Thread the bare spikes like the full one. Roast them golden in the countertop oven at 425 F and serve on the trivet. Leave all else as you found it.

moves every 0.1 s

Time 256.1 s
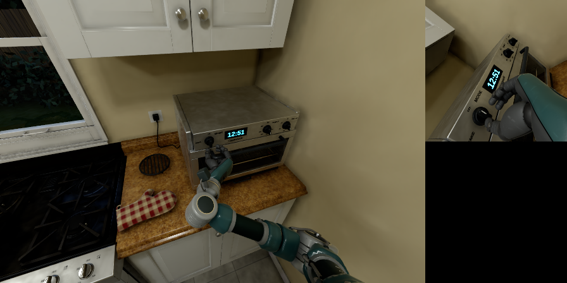C537 R500593359468500595595500532021t515529625i524565626m506565625r490540566l478539559e564624287 E486537

R496502517
R494500514
R494499512
R496500508
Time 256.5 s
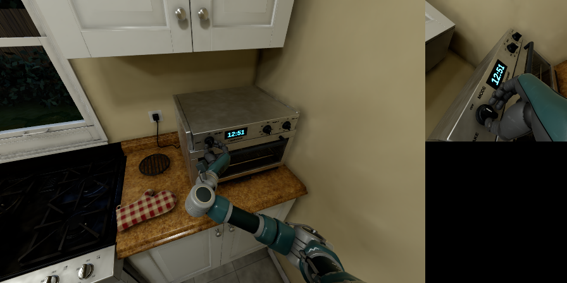C537 R499594367468500595595500532021t515529625i524565626m506565625r490540566l478539559e562623289 E486537

hold
hold
hold
hold
hold
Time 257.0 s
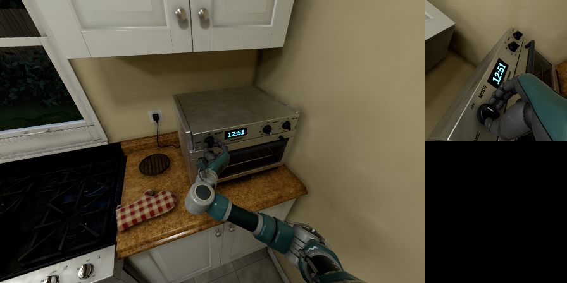C537 R499594368467500595595500533021t515529625i524565626m506565625r490540566l478539559e561623289 E486537

R498499500
R498499501
R498499501t499500499
hold
Ri500499499
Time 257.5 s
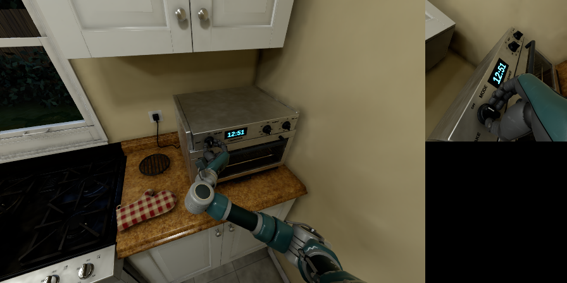C537 R498594368467500595595500533022t515529624i524565626m507565625r490540566l478539559e561623290 E486537

hold
Rm500497500
R499500500t500503500i500501500m500495500
R500501500
Rt500503501m499500500
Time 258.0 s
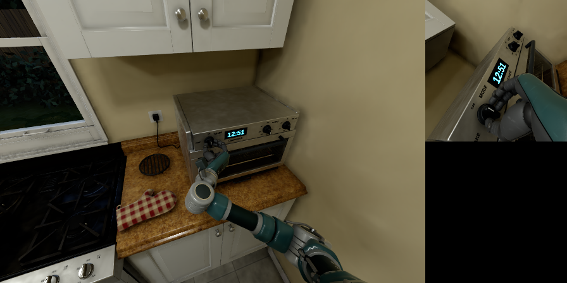C537 R499594369467500595595500533021t515529624i524566625m507562626r490540566l478539559e561623290 E486537

Rt500504500m500501499
Rt499505500
Rt499506500
hold
R500500501500501499500t499507499
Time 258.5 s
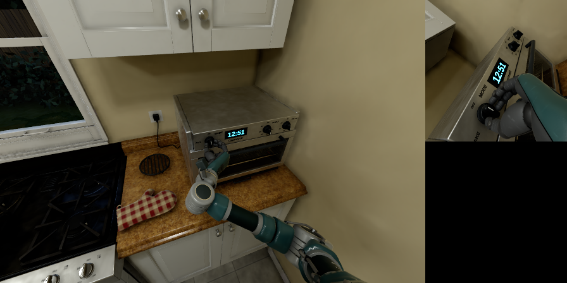C537 R499594369467500594594500533019t515531625i524566625m507563625r490540566l478539559e562623290 E486537

R500500502502501495500t500508499
R500500502504501489500e508493504
R501500502506501481500t499508499m500501500
R501500503509501475500t499509499
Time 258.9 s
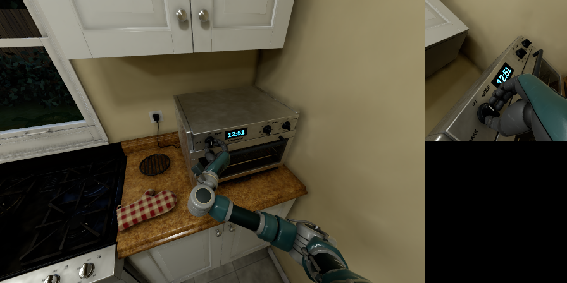C537 R499594368467500595593481532017t516534626i524566625m507564625r490540566l478539559e564621291 E486537

R501501503510500471500
R501501503511500469500t499509497i499498500m500497500e521485506
R502500504511501468500t500522491i498491498m499491497r500501498l500500498
R502500504512501468500t501534483i498485495m499485493r500500497l501500497
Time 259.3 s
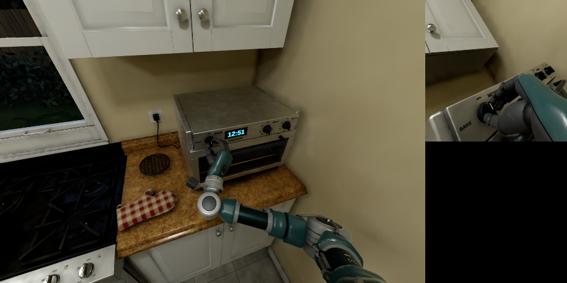C537 R499594368467500594575440526014t521535625i523564625m506563625r490540565l478539558e572615293 E486537

R501499503512501468500t500538480i498484494m499484492
R501499503512501468500r500500497l501501498e520480504
R501498503511500468500r500500497l501501498
R501498503511500468500l500500498
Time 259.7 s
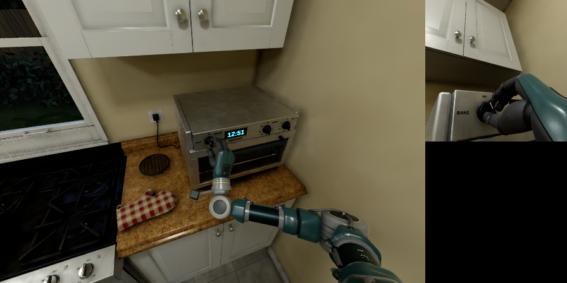C537 R499594368467501594542410515010t521537625i523565625m505557622r491540561l479540555e580608293 E486537

R500498503512500468500r500500497l500500498
R500497503512501468500t499535481m500496499l500500498
R500497503512501468500e519475502
R500497503511500468500r499501498l500501498
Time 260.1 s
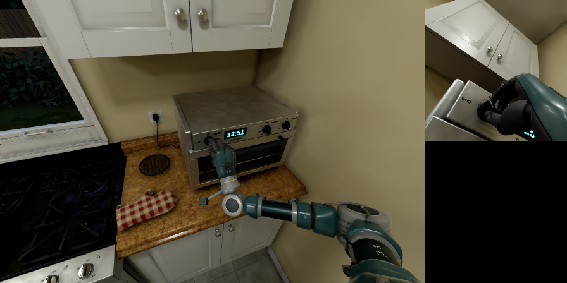C537 R499594369468500595505400502007t521538624i523566625m505553621r491540559l479540553e588600293 E486537

R499497502511500468500
R499497502511500469500
R498498502511500471500r500501499l500501499
R498498502510500473500
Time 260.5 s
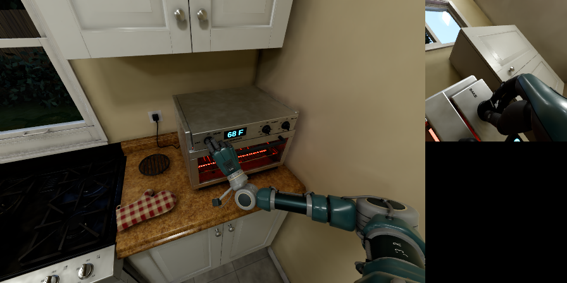C537 R499593369468500595459410486007t522539624i523567625m505554621r490541557l478541551e594591292 E486537

R498499502507500479500
R498499502504500486500m500494497r500501499
R497500502502500493500
hold
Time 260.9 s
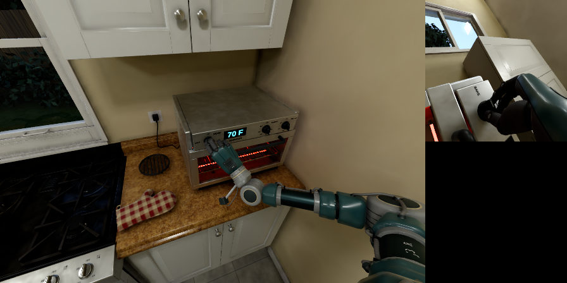C537 R499593369467500595445419481007t522539624i523567625m505554621r490542556l478542551e597587292 E486537

R497500502
hold
R497500502500500501500t499532483m500495497r500501500
R497500502497500509500t497523489i499485496m500498499r500500502l500499501e496504503
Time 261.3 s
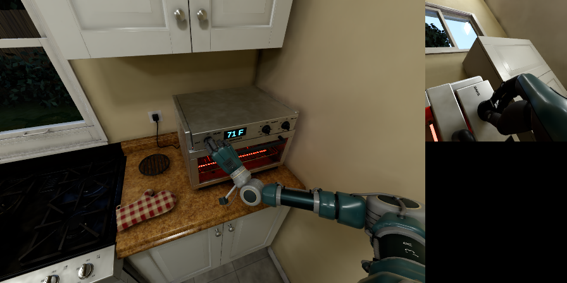C537 R499593369467500595446418481007t521539624i523567625m505554621r490543556l478542551e597587292 E486537

R497500502493501519500t495505497i500492498m501505502r500498506l500499503
R497500502490501527500t494492500i500497500m501510504r500498505l501498507
R498500502489501531500t496490500i500498500m501510504r500498507l501499504
R500501502489501530500t497490501l500499502e484519504
